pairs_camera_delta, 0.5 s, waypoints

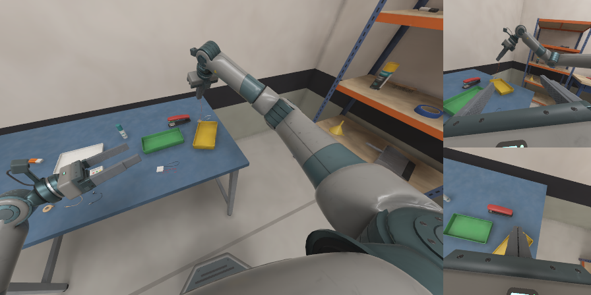R -117 -267 766, -28 23 93, 86 -37 35, 1. L -297 16 476, 70 -47 54, 69 25 -68, 128. Camera 1462, 0 -68 -73

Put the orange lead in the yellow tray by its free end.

R: position x=-22 y=+151 z=+61 rotation rx=+0.6 ry=+2.7 rz=+2.8 grip=+4 | L: position x=+0 y=+0 z=+0 rotation rx=+0.0 ry=+0.0 rz=+0.1
